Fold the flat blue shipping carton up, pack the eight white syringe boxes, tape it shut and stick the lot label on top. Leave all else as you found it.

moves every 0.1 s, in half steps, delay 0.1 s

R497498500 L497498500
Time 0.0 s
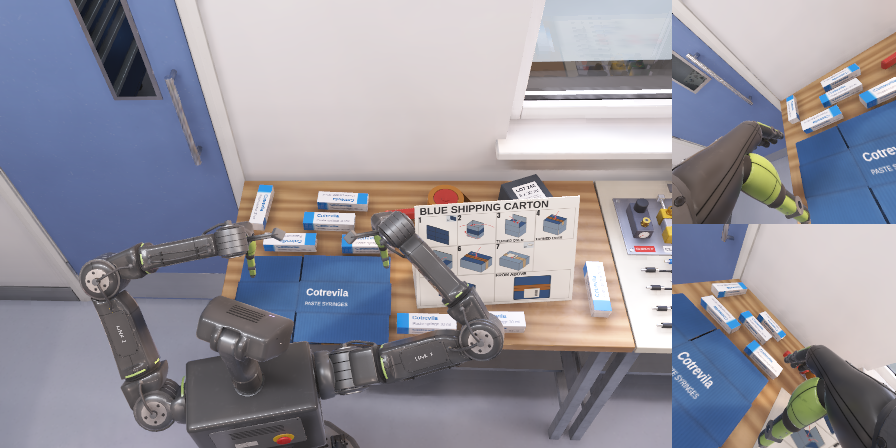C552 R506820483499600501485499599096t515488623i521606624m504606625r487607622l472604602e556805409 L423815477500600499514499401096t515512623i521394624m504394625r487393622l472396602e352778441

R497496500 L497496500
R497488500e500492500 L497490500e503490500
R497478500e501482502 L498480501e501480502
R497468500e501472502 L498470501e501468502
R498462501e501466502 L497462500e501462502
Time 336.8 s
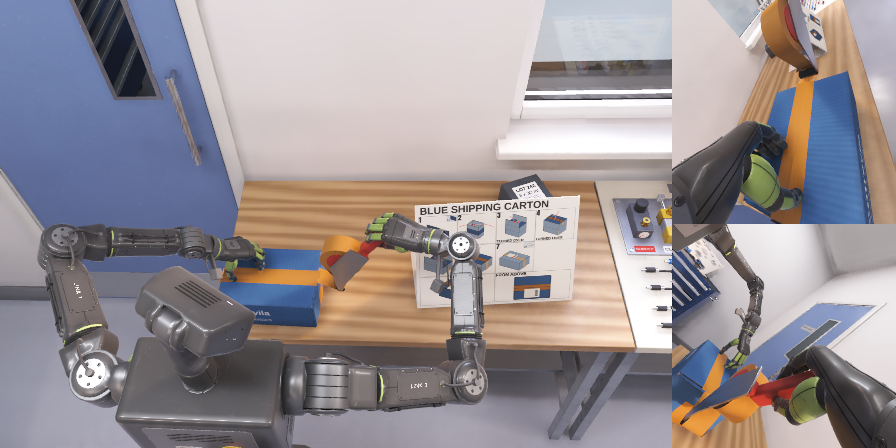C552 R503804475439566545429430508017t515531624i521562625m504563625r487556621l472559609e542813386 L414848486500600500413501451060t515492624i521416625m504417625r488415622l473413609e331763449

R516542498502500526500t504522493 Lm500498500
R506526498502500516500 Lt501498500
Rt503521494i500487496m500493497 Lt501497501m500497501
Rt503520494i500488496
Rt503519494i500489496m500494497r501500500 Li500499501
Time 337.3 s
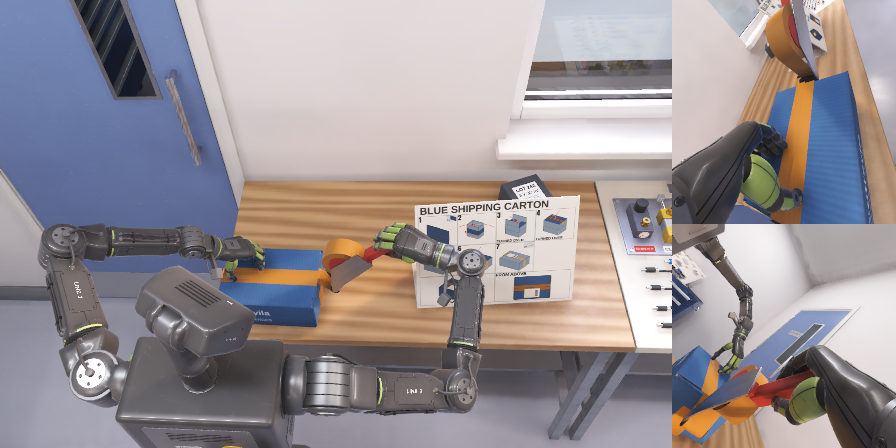C552 R506811475431556546440420507017t515530624i521562626m504562625r487556621l472559609e537821385 L414848486500600500413500451061t515492624i521416625m504417625r488415622l473413609e331763449

R499496498t503518494i499490496 Lt501497500i500499500
Rt503516495i499491497m501495497r500501500 Lm500497500
R493492500499498506500i499492497
R484486502500496510500t504520494i499490497m500494498 Lm500497501
R478484504500496513500t504524492i499489496m500493497r500499500 Lt501496500
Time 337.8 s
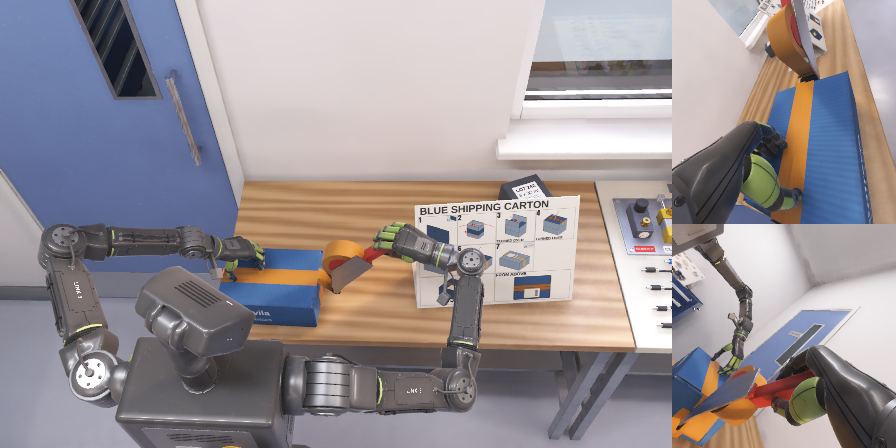C552 R505811475430555545441420506018t515529624i521561625m504562625r488557621l472559609e537821385 L414848486500600500413500451061t515492624i521415625m504416625r488415622l473413609e331763449

R476488505498496514500t504526491i499488495
R478490504499496516500t504524492i499488496
R482494503502498519500
R487498500502500516500
Rt505524493i500492497m500495498 Lt501495501
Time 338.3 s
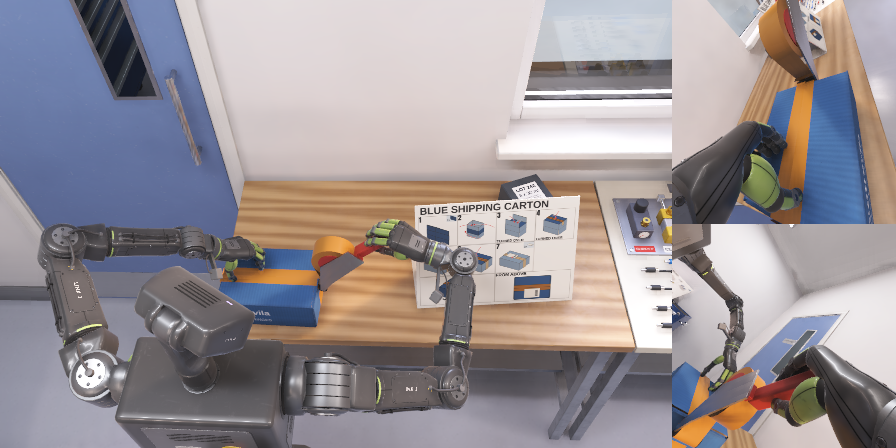C552 R500809476422547543451413505018t514527625i521559625m504561624r487558621l472559609e534824388 L414848486500600500413500452061t515492624i521415625m504416625r488415622l473413609e331763449

Lm500497501
Rt505524493i500494498m500497499 Lt502494501
Ri499495498
R494498499502500509500t505523494m500498499
R494498499501500512500 L496512495
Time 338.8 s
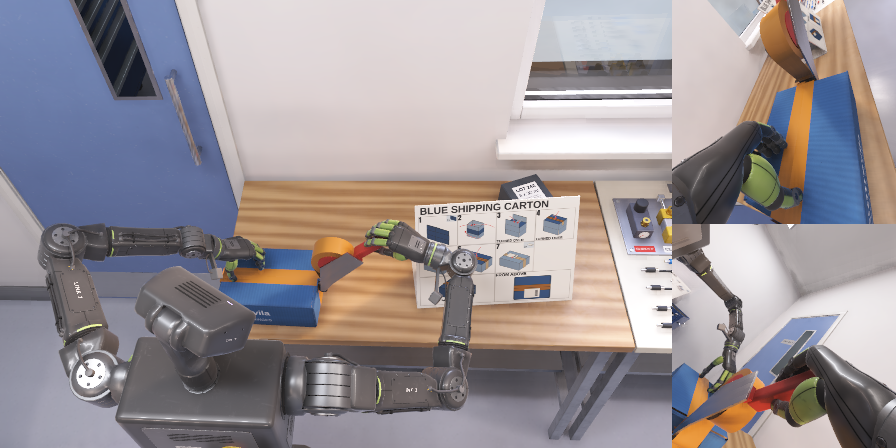C552 R500809476422546543451413505019t514526625i521559625m504560624r487558621l472559609e533825388 L414848486500600500413500451061t515491625i521415625m504416625r488415622l473413609e331763449

R494498499500500513500t505523494
Ri500496498 Lt502494499
Ri500497499
R496496498502500506500
Rt503526492
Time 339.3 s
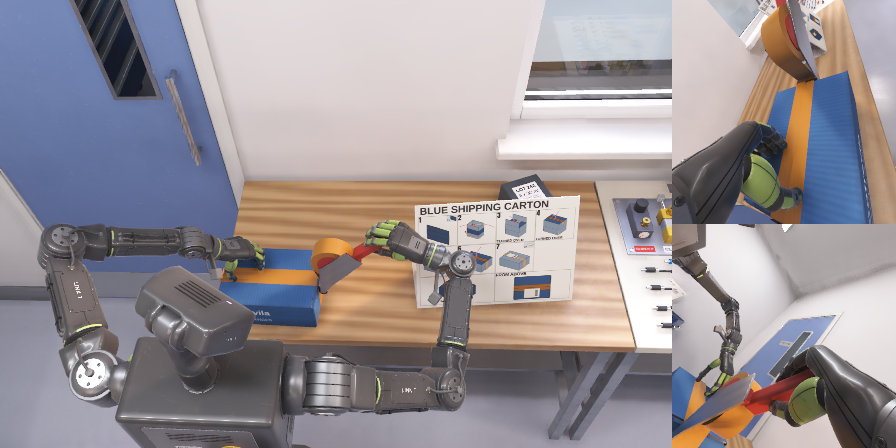C552 R500809476421544543454411505020t516524625i521558624m504560624r487558621l472559609e532826388 L413848486500600500413500452061t515491624i521415625m504415625r488415622l473413609e331763449

hold
R497498500502500509500
R497498500502500513500m500499500
R496498498501500514500
Rt503528492 Lm499498501
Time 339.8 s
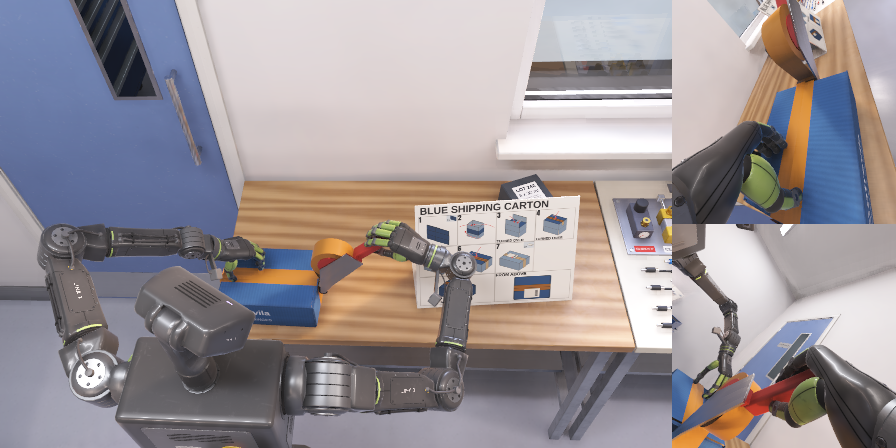C552 R500809476419541543457410504021t515523625i521557624m504560624r487559622l472559609e532827388 L413848486500600501413501452061t515491624i521415625m504415625r488415622l473413609e331763449

R494496499t504529491 Lt502494501
hold
Lt502493501
R494496499502502509500
R494498499502502513500t504530491
R494498499502500516500t504531491e492508499 Lt503494500
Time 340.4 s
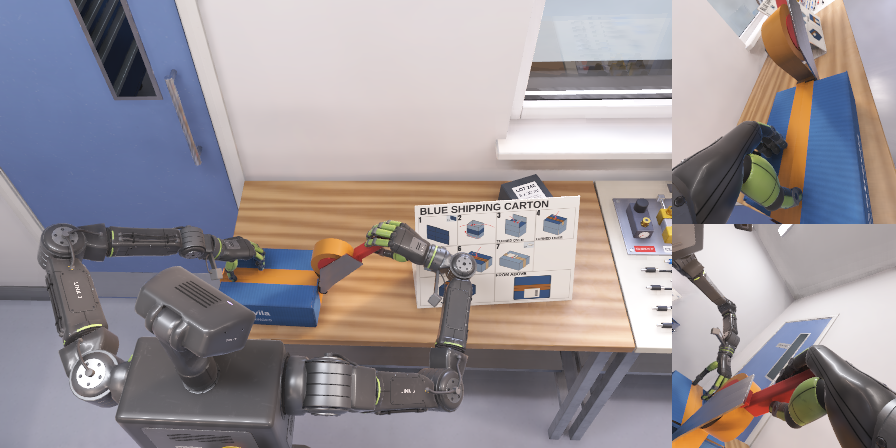C552 R500809476419540543457410504021t515523625i521557624m504560624r487559622l472559609e531827388 L414848486500600500412500452060t514491625i521415625m504415625r488415622l473413609e331763449

Rt504532490r501496498
Lm500498500
Rr500496499
Rt504531491r500498500
R492500499 Lm501499501
R492508499i500499500
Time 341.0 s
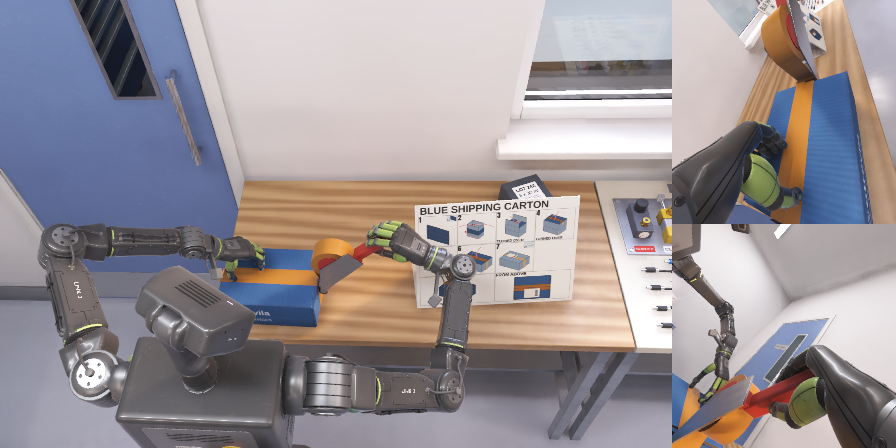C552 R500809476418538543460409504021t515522625i521557624m504560624r487560621l472559609e532827388 L413848486500600500413500452060t514491625i521415625m504415625r488415622l473413609e331762449

R492514499r500496499
R492516499t504530492i500499500 Lt503494499
R497506500501500502500i500500499
R506490501500500490500t504529492m501500500r501497499
R513472500498500481500t504527492i500500499 Lt502494500
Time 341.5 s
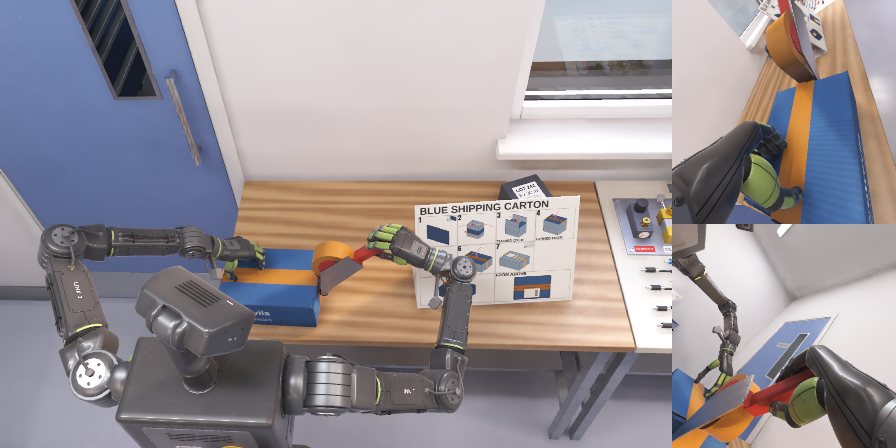C552 R500812476419539543458409504021t515523625i521558624m504560624r487560621l472559609e531827388 L413848486500600501413501452060t516490624i521415625m504416625r488415622l473413609e331763449

R513462500497500477500t502524493i500498500
R505452504497502477500t501525492i500494499m500497499r500499500 Lt502495500m499499500
R490438510497502477500t501528490i499492498m500496498
R478428514499500478500i499493498 Lt501496501
R472422516499500478500t500524492i499494498m500497499
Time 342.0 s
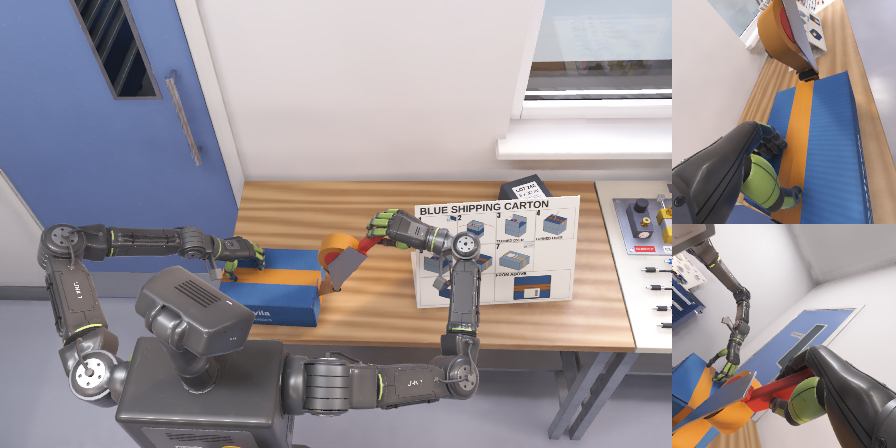C552 R501801478432560542436423507019t517527625i521561625m504561624r488559621l472559609e538817391 L413848486500600500412500452059t516490624i521415625m504415625r488415622l473413609e331763449

R472420516497500477500 Lm500500501
R472420516499500476500t500523492i500494498
R472420516500500477500t500522493i500495498 Lt502497500
R472418516499502478500m500497499e498438554
R478436511499502483500 Lt501497500
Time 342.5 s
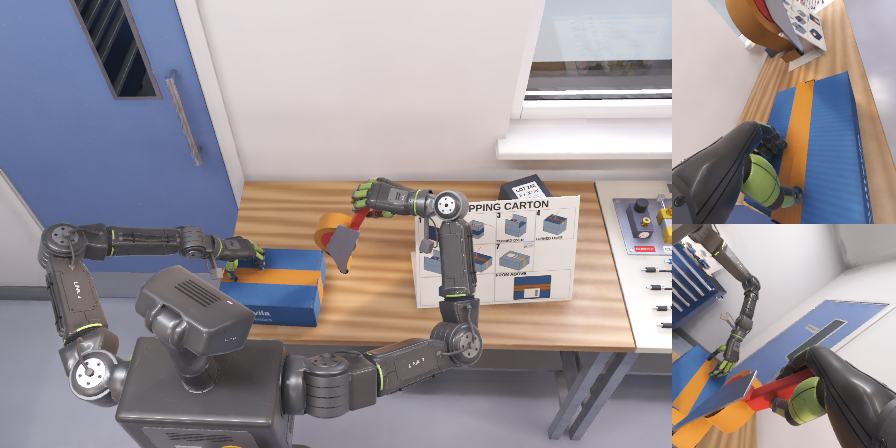C552 R495781483448576540420441508019t517528625i521561625m504562625r488559621l472559609e541802403 L414848486500600500412500452059t515490625i521415625m504416625r488415622l473413609e331762449

R490466503t499523493
R496490498500500500500t499524492i500493498
hold
hold
L487478492t501497500
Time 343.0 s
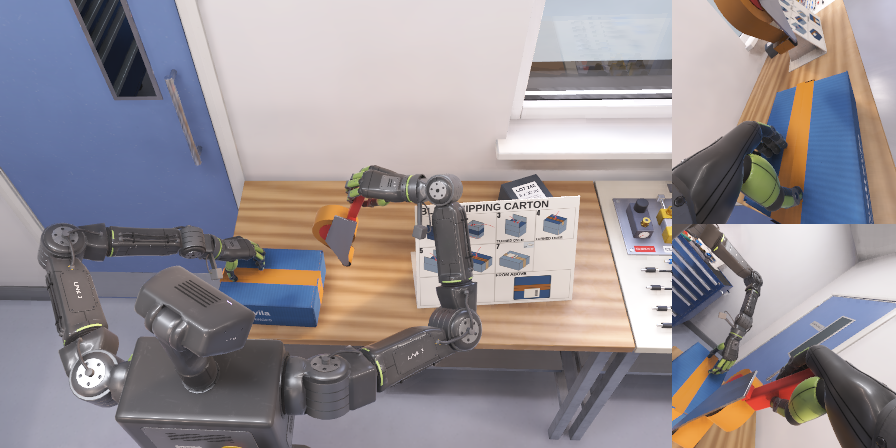C552 R493775484453579539416446509019t516529625i522562625m504562625r488559621l472559609e541795408 L414848486500600500413500452060t515490624i521415625m504416625r488415622l473413609e331763449

L472448489
Rt499522492m500496498 L439440483500502500500t500501500e439470459
R495492494502500499500 L404458470t499503500
L388472465500502500500m500501499e399518426
L386480466500504500500
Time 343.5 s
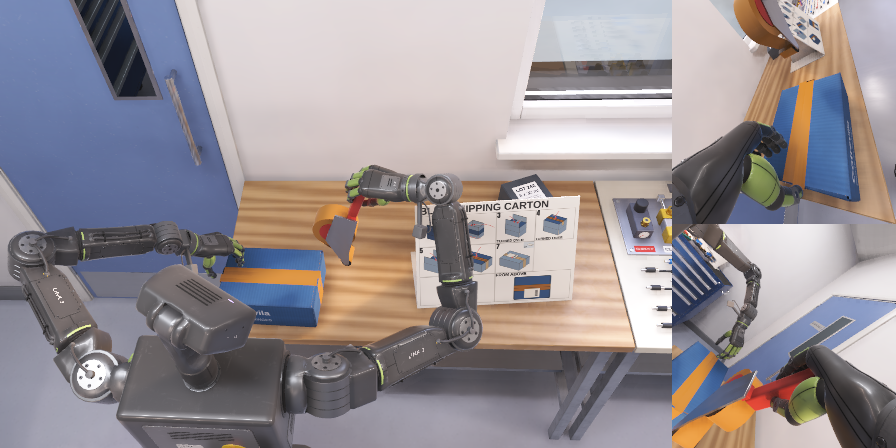C552 R493775484454579540416446509019t516529625i522562625m504562625r488559621l472559609e541795408 L398837481500600500412500452059t516489624i521415625m504415626r488415622l473413609e319758440

R499498498t500524491i499492497m500495498r500498500 L387486468
Rt500525491 L391486470498504501500
Ri499491498 L391484470
Rt500526490i499490497m501494498r500497499 L390482468
Rt500527490 L389484466498504501500
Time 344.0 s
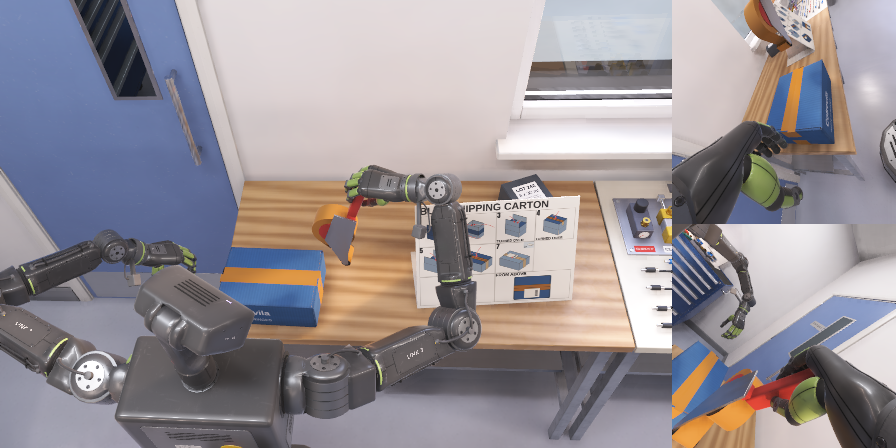C552 R493775485454579540416447509018t516529624i521562625m504562625r487559621l472559609e541795408 L369833473500600500411500455060t515490624i521415625m504416625r488415622l473413609e296766416

Rt499525491i500491497 L396484469
Rt499524491m500495498r501499500 L435490481
Rt499523492i500492498
Rt499522493i499493498m500496498
Rt498521493i499494498r500499500
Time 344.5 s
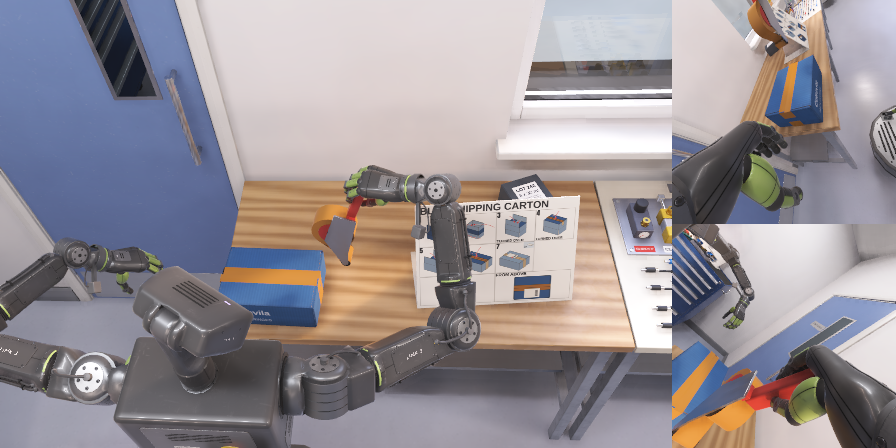C552 R492775484454579540416447509018t516529625i522562625m504562625r488558621l472559609e541795409 L352831468500600500410500456060t515490624i521415625m504416625r488415622l473413609e288772398

Rt498520493 L500498497500500500500
Rt498520494m500496499
Rt499521493 B503500500
Rt499523492i500493498 L498498497 B513500500
B526500500
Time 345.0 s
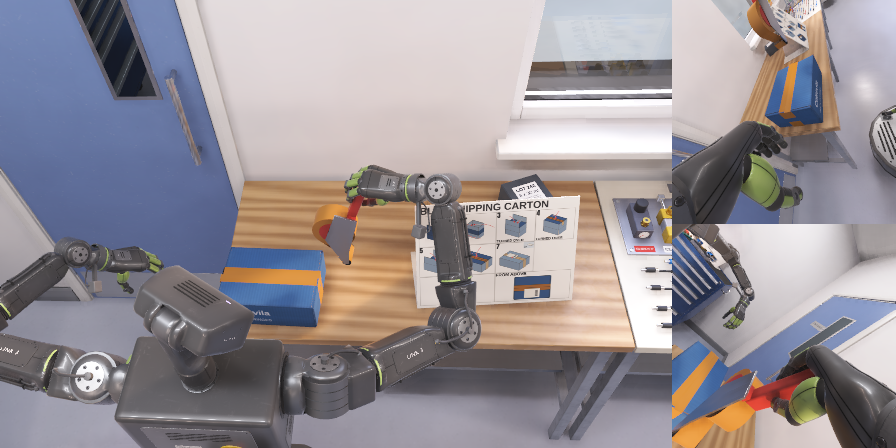C552 R493775485454579540416447509019t515528625i521561625m504562625r488559621l472559609e541795409 L352831468500600500410500456060t515490624i521415625m504416625r488415622l473413609e288772399

Rt499522492i500494498 B537499500
B544499500
B545499500
B541499500
B532499500
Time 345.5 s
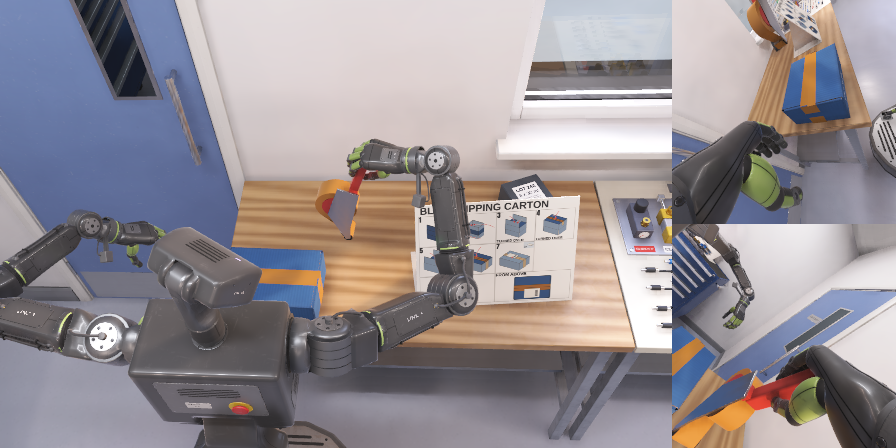C552 R495776508454580539416447509018t515529624i522562625m504562625r488559621l472559609e542795429 L354832492500600499410500456060t515490624i521415625m504416625r488415622l473413609e290772419

Rt500523492i499493498m500495498r500498499 B519500500
hold
hold
hold
hold
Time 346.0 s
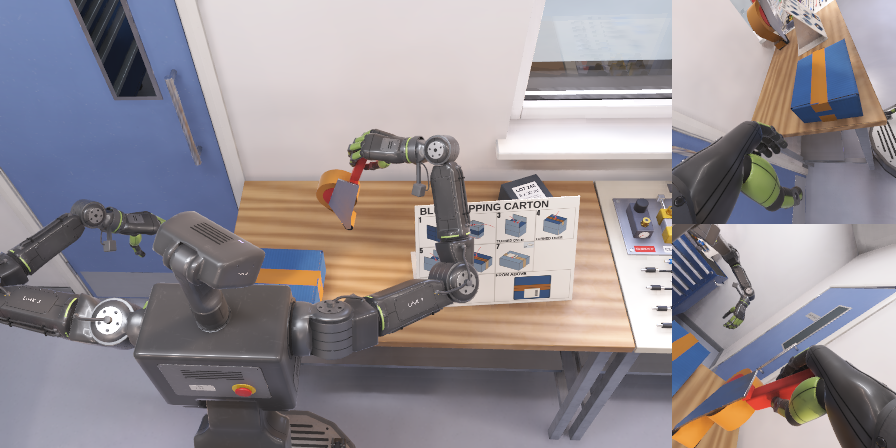C552 R495774512454579540416447509018t515529624i521562625m504562625r487558621l472559609e544795437 L354831496500600500410500456060t515490624i521415625m504416625r488415622l473413609e291772426

hold
hold
hold
hold
hold
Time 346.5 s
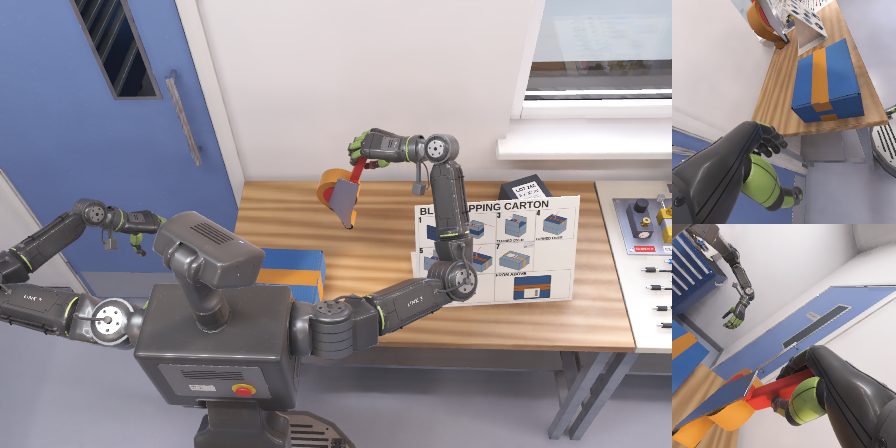C552 R495775514454579539416447509018t515529624i521562625m504562625r487558621l472559609e543795438 L354831498500600500410500456060t515490624i521415625m504416625r488415622l473413609e291772428

hold
R525506513499514496500
R550518532497526490500
R561522537497532490500
R561520534497532490500i500492498r500499500
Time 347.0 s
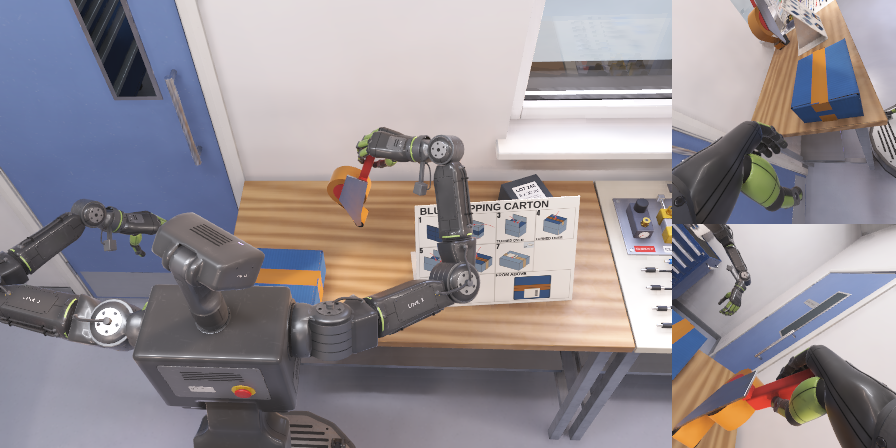C552 R503778518463582544415451521018t515529624i521562625m504563625r487558621l472559609e544794436 L354831497500600500410500456060t515490624i521415625m504416625r488415622l473413609e291772428

R560518532497532490500
R558518534498532487500
R558520536498532487500t499521493
R558518536499532488500
R558518536499532488500
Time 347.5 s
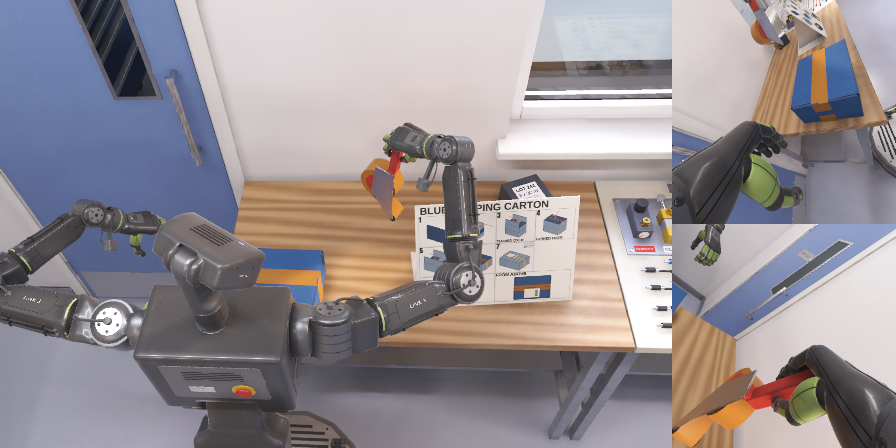C552 R520785529487587548420462547018t515529624i522562626m504563625r487558621l472559609e546792434 L354831497500600500410500456060t515490624i521415625m504416625r488415622l473413609e291772427

R558518536498532487500t499520494i500494498
R557518535498532487500t499519494
R557520535498532487500r500499500
R556520538498532487500i499494498
R556518538499532488500
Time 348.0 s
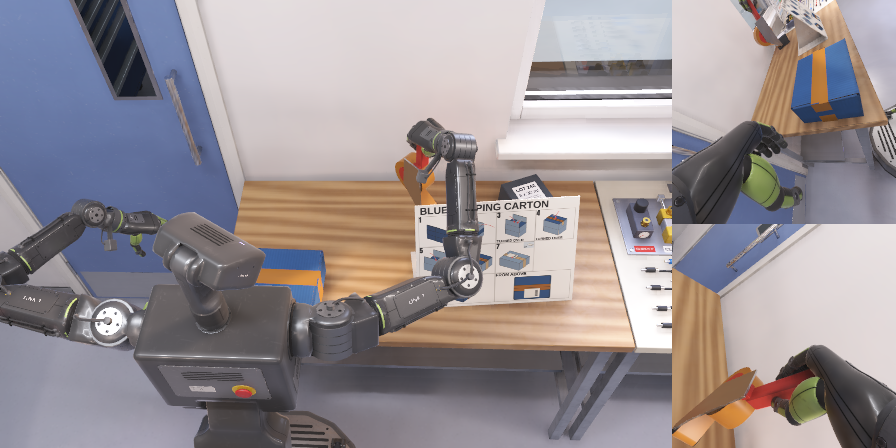C552 R537792540512589545435473571018t515529624i522562626m504563625r487558621l472559609e545790437 L354831497500600500410500456060t515490624i521415625m504416625r488415622l473413609e291772427

R556518538499532488500
R556518538498532487500t500521493i500493498
R557520539498532484500i500492498
R557520539499532486500t500523492i499491497m501493497l500499500
R556518540498532487500
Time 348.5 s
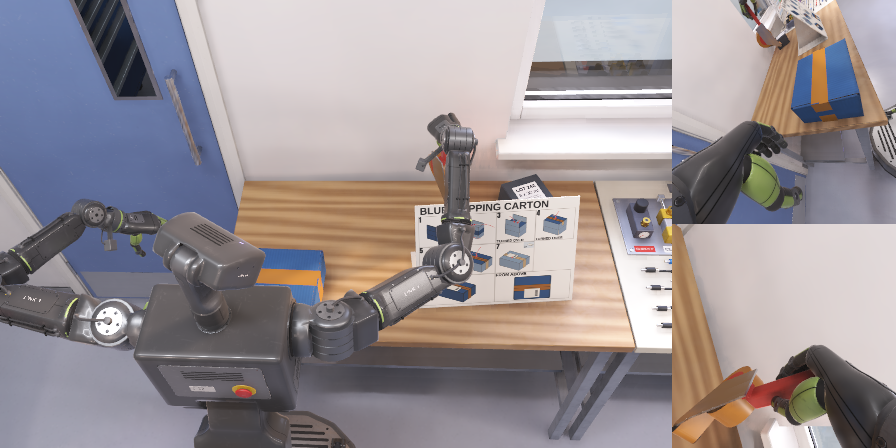C552 R555799551534587535456482588018t515530624i522562626m504563625r487558621l472559609e541789444 L354831497500600500410500456060t515490624i521415625m504416625r488415622l473413609e291772427

R551516537498528487500t500522492
R530508523500518490500
R508498504
hold
Rt500523492i500490497m500492497r501498500
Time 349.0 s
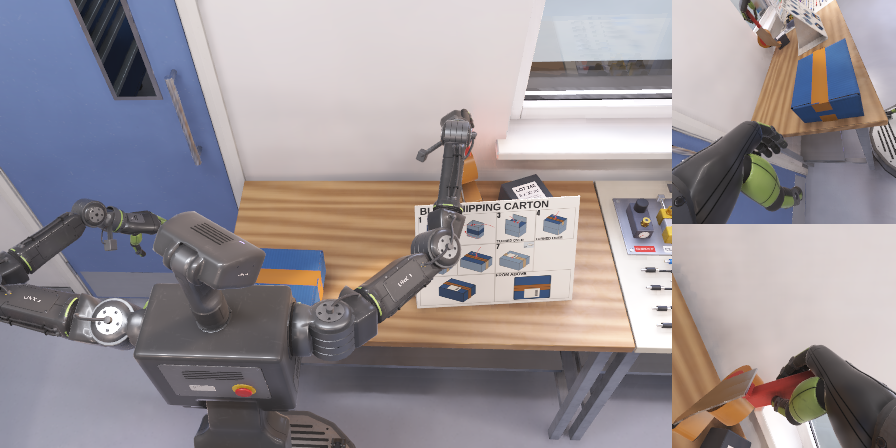C552 R564803557545585526471486595018t515530624i521562625m504563625r487558621l472558609e535786452 L354831497500600500410500456060t515490624i521415625m504416625r488415622l473413609e291772427

hold
R497494500500500497500
R496508498503498498500r500498499
R498528494509494498500t500522493i499491498
R501540492512492499500e518528471
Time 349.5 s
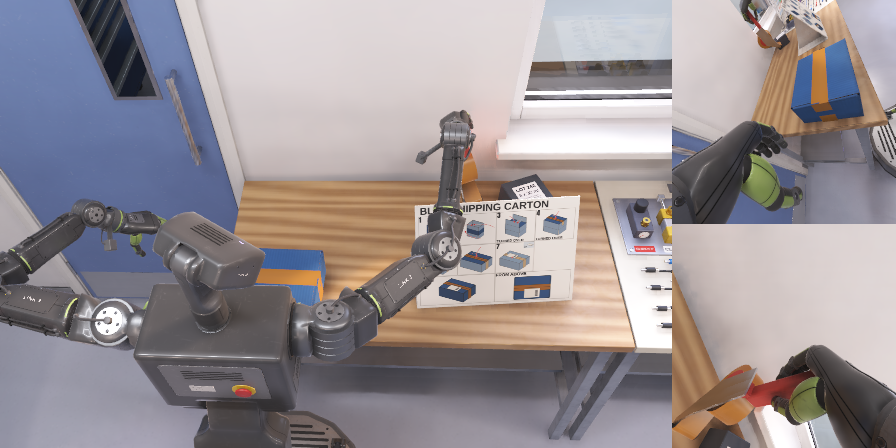C552 R564805557546584528470485594018t515530624i522562625m504563625r488558621l472558609e535787451 L354831497500600500410500456060t515490624i521415625m504416625r488415622l473413609e291772427

R503538490512492499500t500521493e515528476
R500532493509494498500t499519493i499492497m500493497r500499500e508524487
R496528495t499517494i499493498e502516493
R484518495t499515496i500495499m500494498
R463508491499502498500t499516495i500494499
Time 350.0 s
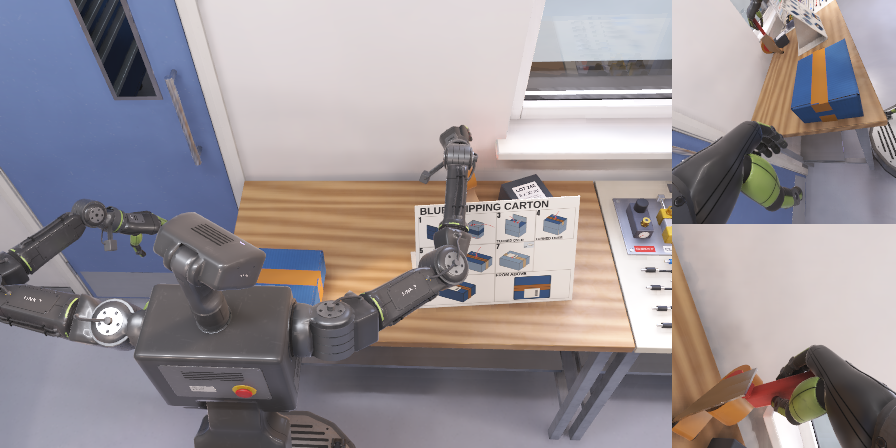C552 R564815557545582536465479591018t515530624i521562626m504563625r487558622l472558609e539794445 L354831497500600500410500456060t515490624i521415625m504416625r488415622l473413609e291772427

R448502487496502498500t499518494i500493498
R442502484496502498500t500516495i499494498
R441510482496502498500t500515496i499496499
R441516482493500498500t500514496m500495498
R453516485t502514496
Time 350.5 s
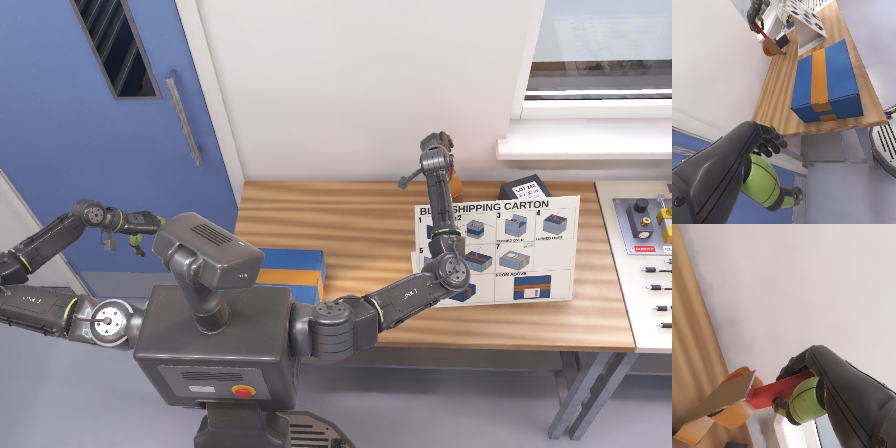C552 R550817553547582532466483592019t513529625i521561626m504563625r487558622l472558609e540797442 L354831497500600500410500456060t515490624i521415625m504416625r488415622l473413609e291772427

Ri500497499
R498504497t503514496r500499500
Rt504514496
Rt504515496
R485512494498500501500t505518495i500496499
R458528487494498499500t505519495i500495499m500494498r500498499
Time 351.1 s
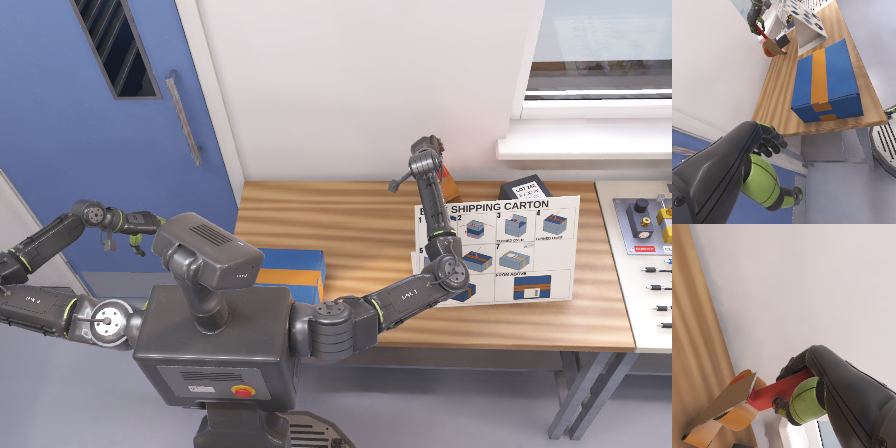C552 R545819552548582531465485593019t512529624i521561626m504563625r487558622l472558609e540798442 L354831497500600500410500456060t515490624i521415625m504416625r488415622l473413609e291772428

R441542482492498499500t505519494i500495498
R440554480491500502500t506518495
R448562482491502502500t507517495m501495498r500499500
R459560486493502500500t509518495i500494499m501492497r501499500
R466560488496502501500t510522493i499492498m501491496r501499500
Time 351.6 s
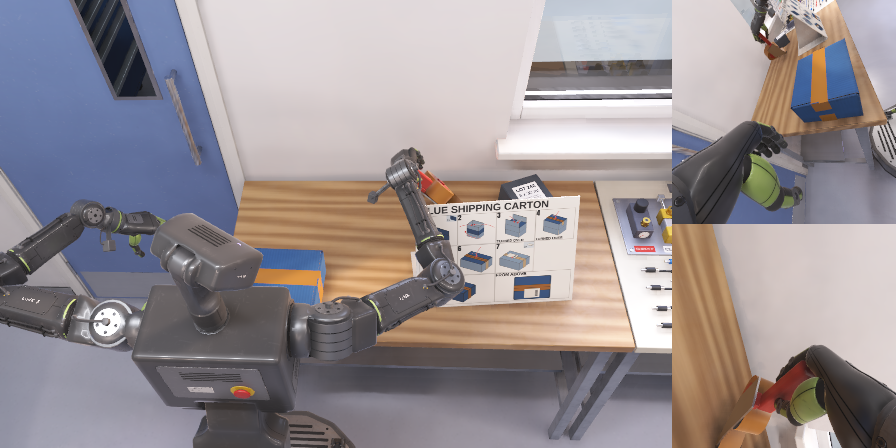C552 R531828548550583526464492593018t510530624i521561625m504564625r487556621l472558609e537803442 L354831497500600500410500456060t515490624i521415625m504416625r488415622l473413609e291772428

R473562491497504500500t511524492r500498499
R481562492496504498500t511523493
R489560496498504497500t510522493r500499500
R495560496499504498500
R495558496500504497500t508519494m500492498
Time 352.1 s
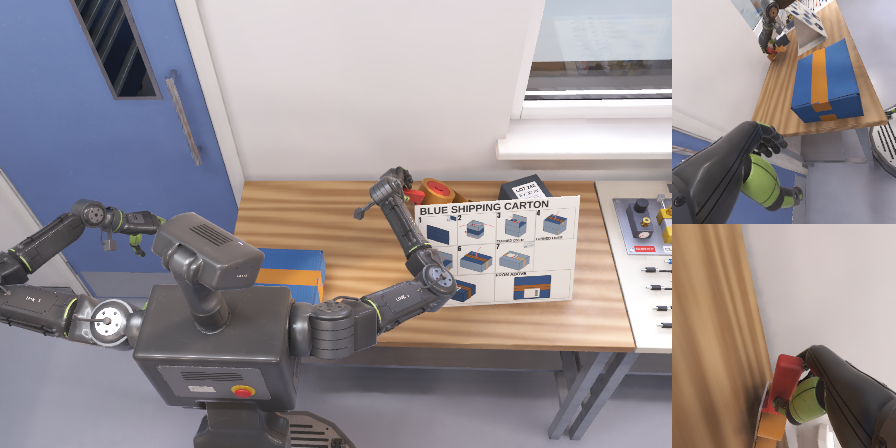C552 R524845546554582520468498595017t513531624i521562626m505563625r487555620l472558609e533810443 L354831497500600500410500456060t515490624i521415625m504416625r488415622l473413609e291772428

R495552496500504497500t507518494
R495548496500504497500e485516504
R498542497502504496500t505516495i500491497m499492497e487514502
R499540498
R499536498502502499500t502515496m500494498r500502501
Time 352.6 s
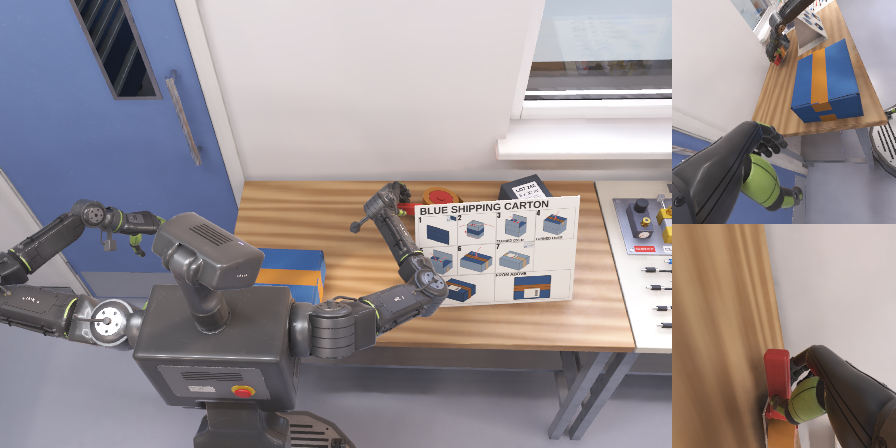C552 R523860546558580517471500596018t518531624i521564626m504563625r488553620l472558609e529816443 L354831497500600500410500456060t515490624i521415625m504416625r488415622l473413609e291772427

R500528497502502499500t500514496r500504502
R500520497t498514496m501496498
Rt497513496i499491497r499506503
R502504496t496513496m500497499
R503504498498502501500
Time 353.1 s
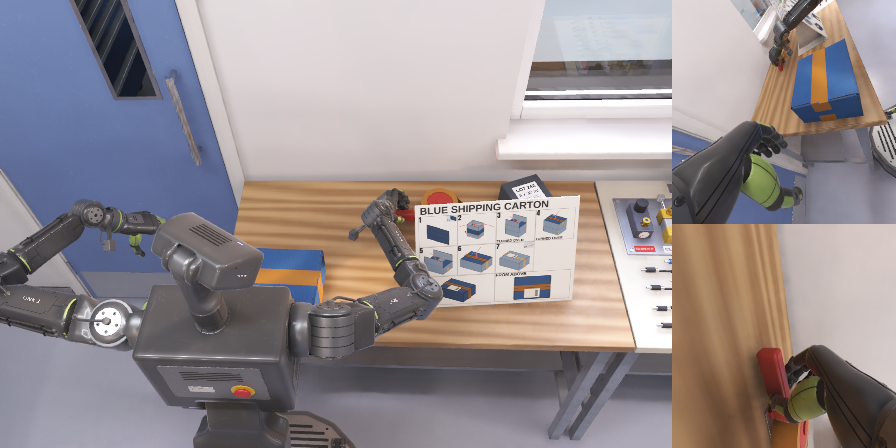C552 R523866546560578518472499596017t521531624i522564626m504561625r488552619l472558609e526819443 L354831497500600500410500456060t515490624i521415625m504416625r488415622l473413609e291772427

Rt496514496i499490497
Rt495515495m500496498
Rt498507498i500495499m500498499r500503502 Lt500488500i500512500m500512500r500512500l500513500
Rt501500500i501500500m501500500r500499500
Rt500498500i500502500m500502500r500502500l500502500 Lt500489500i500512500m500511500r500511500l500511500
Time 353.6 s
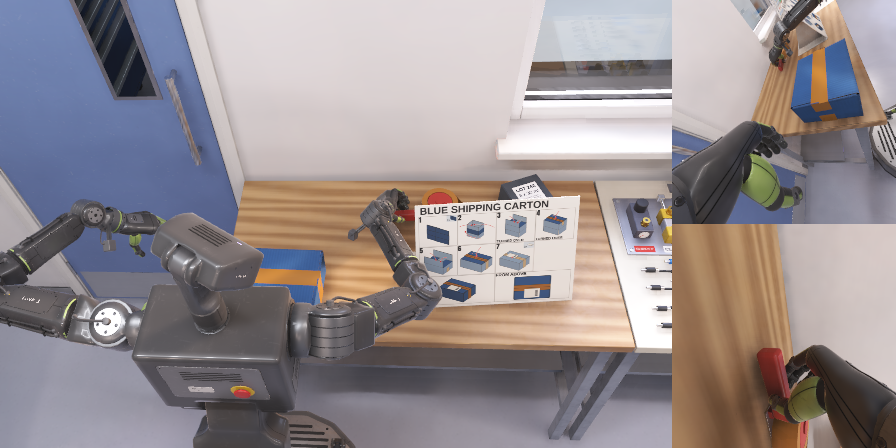C552 R523867546560578517473500596017t520531624i521564626m504561625r488552619l472558609e526819443 L354831497500600500410500456055t515488625i521418625m504419625r488418622l473416609e291772428

Rt500496500i500504500m500504500r500505500l500505500 Lt500498499i500501500m501500500
Rt498490499i499510499m500511500r499514501l500515500 Lt500492498i500504499m500502499
Rt496484499i500514499m500516500r498529503l500520500 Lt500499500i500501500m500501500
R500502497t496488500m500513501r499531504 Lt500493499i500505500m500504500
Ri500505500r501517502l500510499 Lt500502501i500500501m500501501
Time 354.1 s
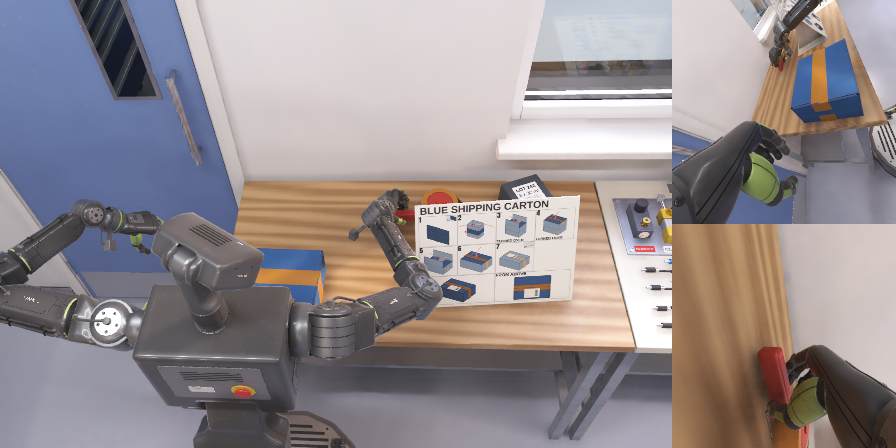C552 R523867546560579516473500596039t519520624i521574626m504573625r487566620l472572610e526819443 L354831497500600500410500456031t515475623i521429625m504429625r488429622l473427609e291772428

Rt498499500r501503501 Lt500495500i500502500m500501500
Rr501497500l500502500 Lt500503501i500499500m500499500
hold
Rr500499500
hold
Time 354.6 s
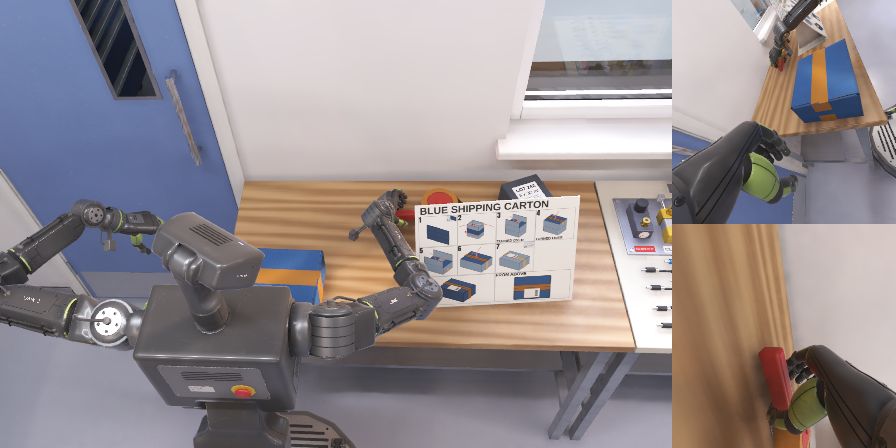C552 R523867546559579516473500596051t515514624i521580626m504579626r488580621l472582609e526819443 L354831497500600500410500456030t515475624i521430625m504430625r488429622l473427609e291772427

hold
R499482498
R494454499
R490434500
R489430498
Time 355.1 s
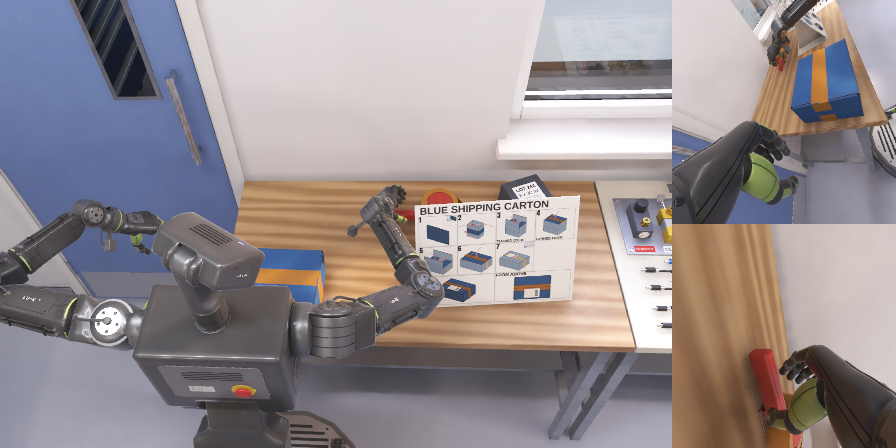C552 R522861546559579517473500596051t515514624i521580626m504579626r488580622l472582609e527818443 L354831497500600500410500456032t515476624i521430625m504429625r488429622l473427609e291772427

R489428498
R489430498
R486434478496498505500 L520486507502510506500
R478442439494494515500e541476471 L558466524502530516500
R474448409491492522500e555472450 L587450535504542522500
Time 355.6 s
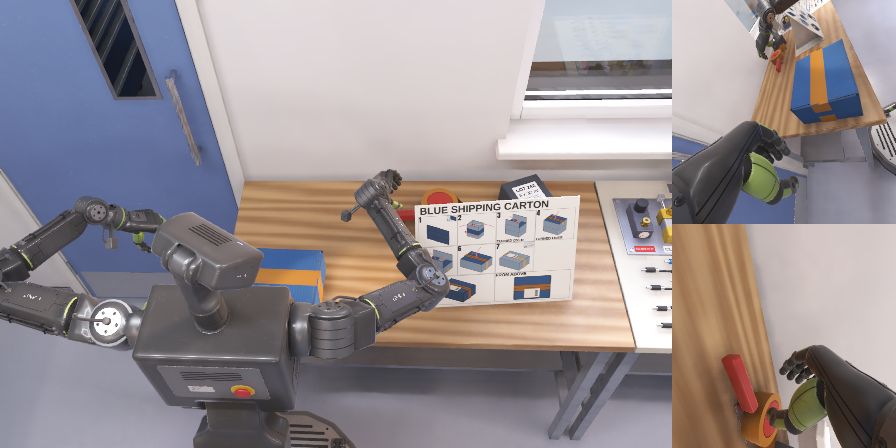C552 R518843543557581516472500596051t515514624i521580626m504579626r488580622l472582609e530812444 L357829499497600501408498462032t515476624i521430625m504429625r488429622l473427609e291771430

R476454400490490523500e552474446 L596444537507546525500
R474452399488490524500 L595444536505546526500
R471452399488492524500 L591446534505546526500
R469450400488492524500 L589448535505546524500e598450589
R469450400488490524500 L587450535505546524500e608450579
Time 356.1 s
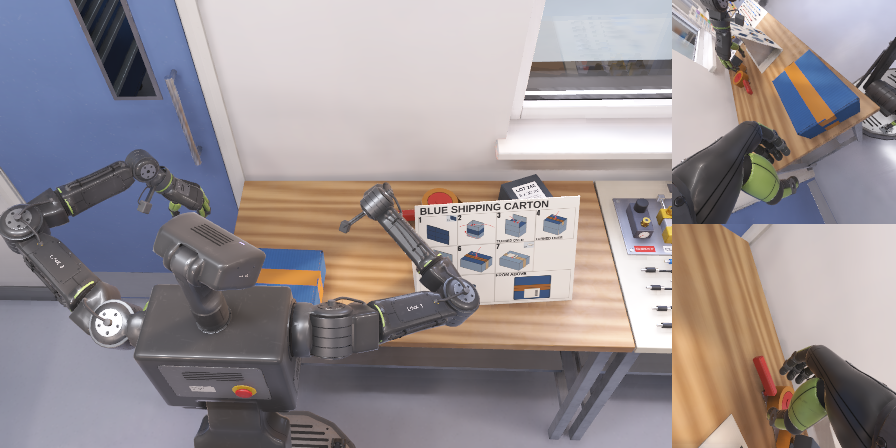C552 R510830516537592513463501593051t515514624i521580626m504579626r488580622l472582609e544805430 L381815510476596511403475504032t515476624i521430625m504429625r488429622l473427609e310757459

R469450400488490524500 L587448535505546524500e615456568
R471450402488492524500 L588448533505546524500e622464558
R469452400488492527500 L588448533507546525500e629470547
R469452400488492527500 L587448535507544525500e633476537
R469450400488490524500 L584448534507544525500e638482526
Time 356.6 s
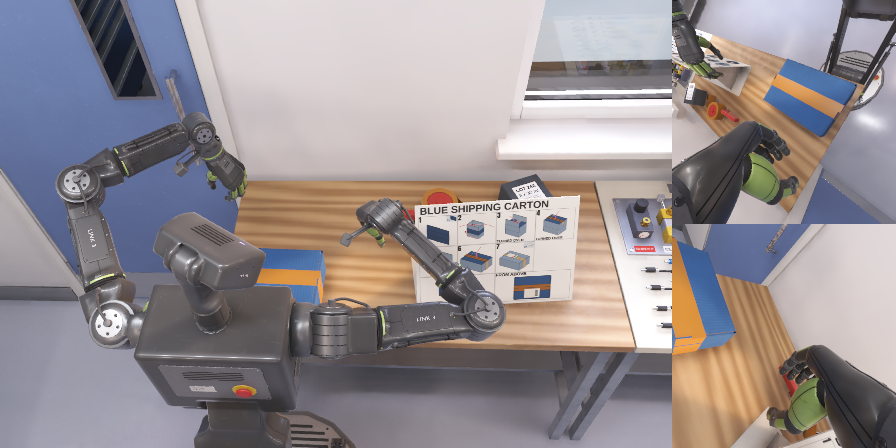C552 R502819492517598507455501589051t515514624i521580626m504579626r488580622l472582609e553791412 L402803520464589527419456538032t515476624i521430625m504429625r488429622l473427609e342745476

R468448401488490524500 L584450534507546525500e644488514
R475460424490494520500 L564462524505536519500e616494504
R486480465 L527482509502516509500
R492494493
R493498500500500503500
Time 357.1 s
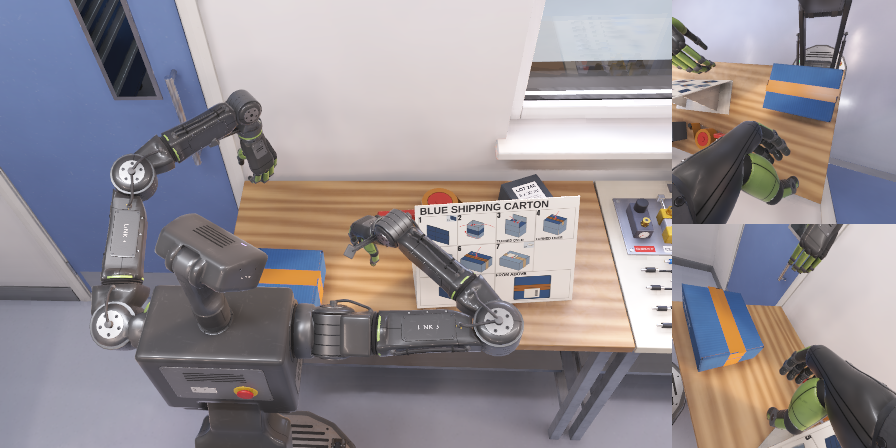C552 R495809471501600500449500586051t515514624i521580626m504579626r488580622l472582609e556767393 L421792528460581543445441559032t515476624i521430625m504429625r488429622l473427609e372742479

hold
hold
hold
L499496496
hold
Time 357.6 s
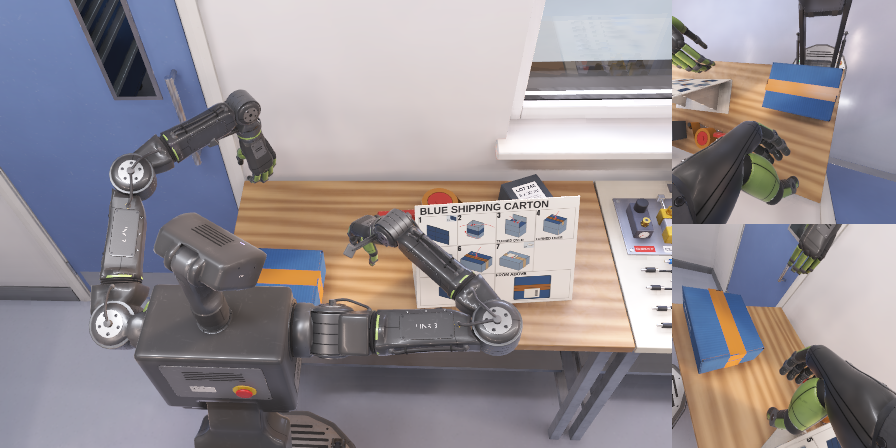C552 R495809471499600500449500586051t515514624i521580626m504579626r488580622l472582609e555766392 L420792529460581543445441559032t515476624i521430625m504429625r488429622l473427609e371742479

R497498500 L496496498
hold
hold
hold
B501499499
B503495498
